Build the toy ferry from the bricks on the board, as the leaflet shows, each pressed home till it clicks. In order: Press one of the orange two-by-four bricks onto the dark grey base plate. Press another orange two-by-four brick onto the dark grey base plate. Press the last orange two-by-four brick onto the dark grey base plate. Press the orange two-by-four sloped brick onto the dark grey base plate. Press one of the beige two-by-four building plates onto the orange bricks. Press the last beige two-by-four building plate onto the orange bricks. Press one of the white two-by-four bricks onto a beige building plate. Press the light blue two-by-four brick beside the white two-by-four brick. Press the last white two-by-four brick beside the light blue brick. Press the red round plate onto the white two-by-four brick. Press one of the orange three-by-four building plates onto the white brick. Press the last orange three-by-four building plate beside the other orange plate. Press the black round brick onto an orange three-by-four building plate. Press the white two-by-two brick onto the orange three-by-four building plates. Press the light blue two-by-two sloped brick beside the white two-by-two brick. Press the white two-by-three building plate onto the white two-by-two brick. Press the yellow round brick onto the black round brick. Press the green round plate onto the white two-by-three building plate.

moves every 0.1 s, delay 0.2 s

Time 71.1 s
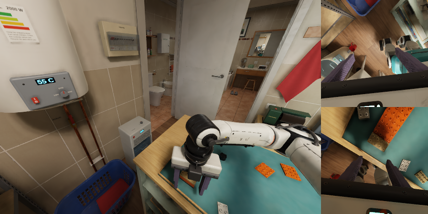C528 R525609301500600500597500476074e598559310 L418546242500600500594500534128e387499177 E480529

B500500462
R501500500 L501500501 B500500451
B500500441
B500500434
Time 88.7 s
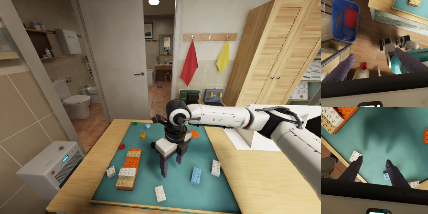C528 R519607317499600501569500573073e597549312 L418546242500600500594500534128e387500177 E480529

R538514500500482499500
R520509500500490499500
hold
hold
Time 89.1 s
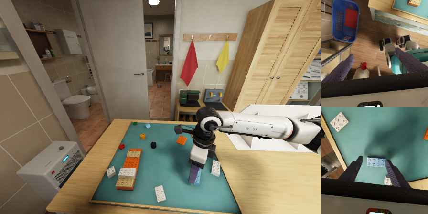C528 R538614317500600500543500591073e612549301 L418546242500600500594500534128e387499177 E480529

R500500500500500500500
hold
hold
R500505501
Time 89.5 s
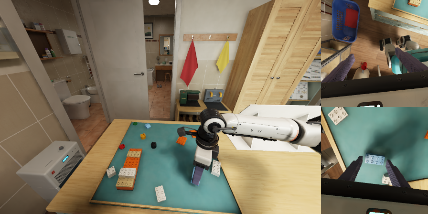C528 R539614317500600500542500591073e612549301 L418546242500600500594500534128e387499177 E480529

R500511501
R500514500
R500513500
R500508500
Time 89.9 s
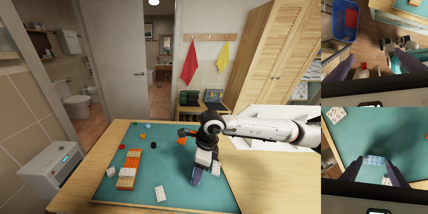C528 R539617317500600500542500591073e612550301 L418546242500600500594500534128e387499177 E480529

hold
hold
hold
R500500500500501500476
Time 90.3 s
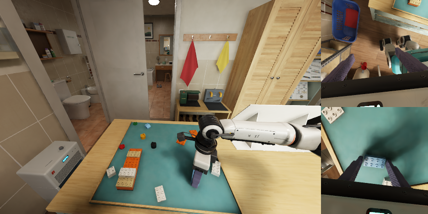C528 R539620317500600500542500591073e612551301 L418546242500600500594500534128e387499177 E480529

hold
hold
hold
hold
hold
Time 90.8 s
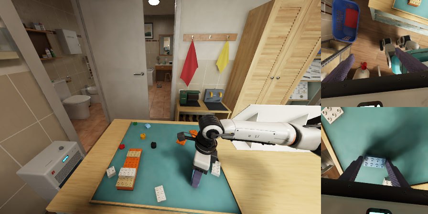C528 R539620317500600500542500591070e612551301 L418546242500600500594500534128e387499177 E480529

hold
hold
R500496500
R500488500
R490481502500505500500
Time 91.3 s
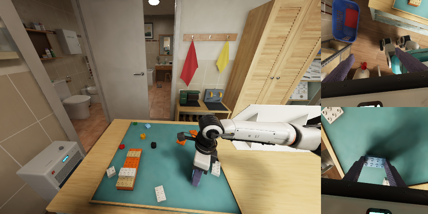C528 R539619317500600500542500591062e612551301 L418546242500600500594500534128e387499177 E480529

R472478503500514500500e475495522
R455479505500522499500e458495533
R445482506500526499500
R440485506500527500500
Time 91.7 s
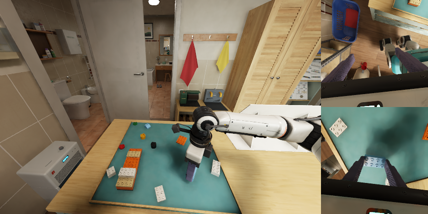C528 R528610319500600500559500581062e602549309 L418546242500600500594500534128e387499177 E480529

R438488507500528501500
R438491507501529501500
R438494507501528501500
R437497507501528501500
